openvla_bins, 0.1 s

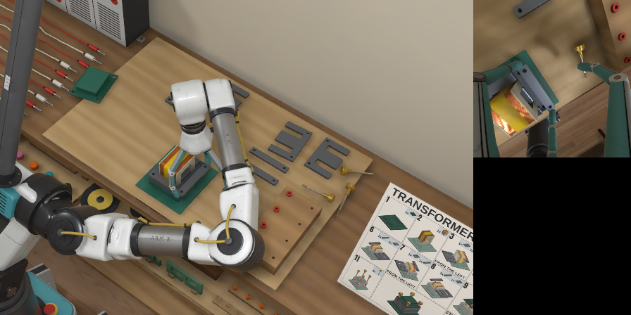R -82 65 1774, 9 68 73, -9 73 -67, 128, tips 0 -72 199, 55 32 201, -65 39 199. Base. Camera 2343, 6 -59 -80

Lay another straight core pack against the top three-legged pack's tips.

126 126 129 128 129 127 164 128 128 128 128 128 128 128 128 128 128 128 128
